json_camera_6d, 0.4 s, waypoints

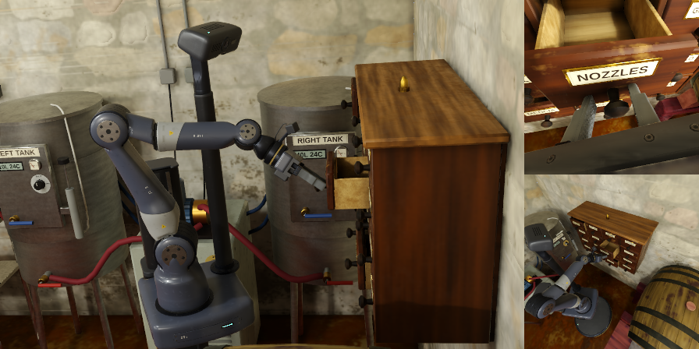R 148 23 1485, 83 55 -6, -15 12 -98, 44. Camera 1860, -9 -93 -36
{"arm": {"position": [0.148, 0.023, 1.485], "rotation": [0.536, -0.825, -0.179, -0.146, 0.118, -0.982], "gripper": 0.044}}

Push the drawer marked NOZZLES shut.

{"arm": {"position": [0.229, 0.024, 1.473], "rotation": [0.456, -0.873, -0.173, -0.152, 0.115, -0.982], "gripper": 0.044}}
